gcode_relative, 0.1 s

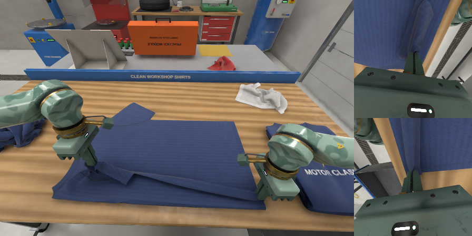R 296 -254 868, -20 0 -98, 98 -1 -20, 4. L 374 264 929, -17 0 -99, -99 2 17, 2. Base. Head 0 46. Camera 163 0 1333, 70 0 -72, 0 -100 0

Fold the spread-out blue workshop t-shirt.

T1 G91 G1 X1.6 Y0.1 Z-2.2 A0.0 B0.0 C0.0 S2.0
T2 G91 G1 X6.8 Y0.2 Z-9.0 A0.0 B0.0 C0.0 S0.8
